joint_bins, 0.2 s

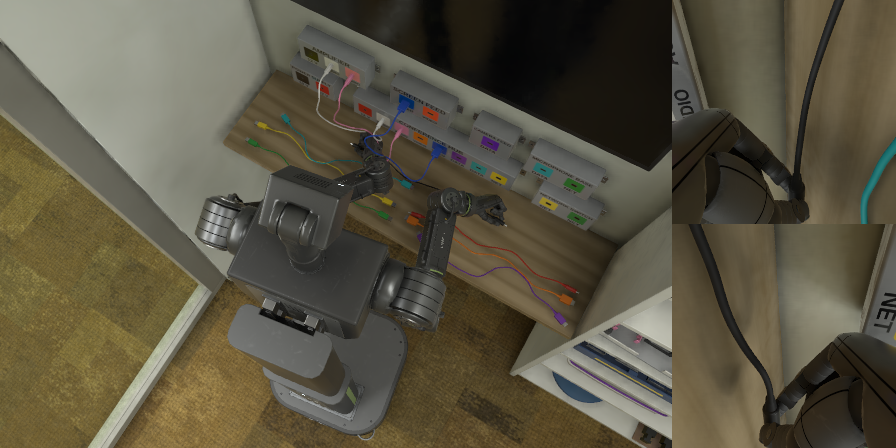R joints 3 4 -9 92 -53 -77 13, 462 -335 901, -24 -73 -63, 95 -31 -1, 1, tips 12 29 104, 13 48 106, 5 37 59, -8 34 53, -17 33 47. L joints 22 2 -48 74 -42 -81 23, 536 107 899, 14 76 -63, -98 19 1, 1, tips 12 -29 105, 13 -48 106, 5 -36 60, -8 -34 54, -18 -33 49. Torso joints 878. Base. Camera -195 -248 2504, 28 19 -94, 38 -92 -7

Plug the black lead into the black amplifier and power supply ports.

90 135 127 176 136 136 112 0 129 130 128 129 126 127 128 128 127 128 128 127 128 128 127 89 137 144 182 114 136 95 0 128 127 127 129 131 127 128 128 127 128 128 128 128 128 127 128 128 128 128
